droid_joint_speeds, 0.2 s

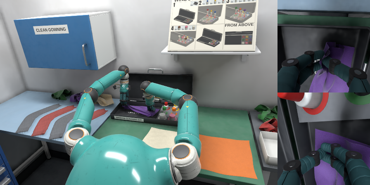R joints 135 31 -82 67 77 -80 -111, 682 52 22, 47 1 -88, -88 1 -47, 0, tips 0 -4 144, 12 3 146, -12 2 146. L joints 132 53 -78 49 -79 109 26, 649 238 57, -14 0 -99, 99 -1 -14, 0, tips 0 5 143, 12 -6 145, -12 -7 145. Torso joints 265. Base. Camera -465 -302 698, 85 33 -42, 33 -94 -8

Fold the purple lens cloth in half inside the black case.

[0.00, 0.00, 0.00, 0.00, 0.00, 0.00, 0.00, 1.00, 0.000, 0.000, 0.000, 0.000, 0.000, 0.000, 0.000, 0.000, 0.000, 0.01, 0.23, 0.07, 0.47, 0.05, -0.08, 0.26, 1.00, 0.000, 0.000, 0.000, 0.000, 0.000, 0.000, 0.000, 0.000, 0.000, 0.000, 0.000, 0.000, 0.00]
